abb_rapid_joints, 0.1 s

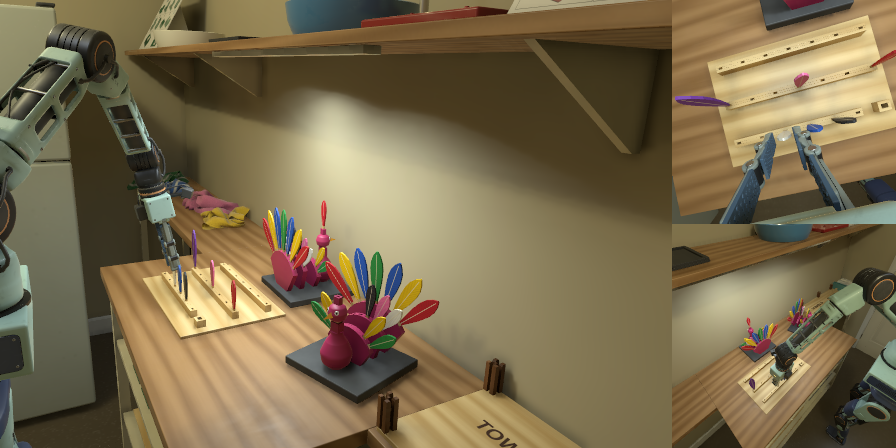R joints -44 46 13 91 -29 40 72, 414 436 952, 20 0 -98, 4 -100 0, 32. Torso joints 449. Base. Camera 138 -910 1436, 47 84 -27, 87 -48 3
MoveAbsJ [-44.0,45.6,12.9,91.4,-29.2,40.0,72.3], vmax, fine, tool0;
g_MoveTo 32.2;
Set_torso [449.1];
Set_base [0.0,0.0,0.0];

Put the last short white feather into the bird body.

MoveAbsJ [-43.1,45.6,13.8,91.8,-30.0,39.5,72.8], vmax, fine, tool0;
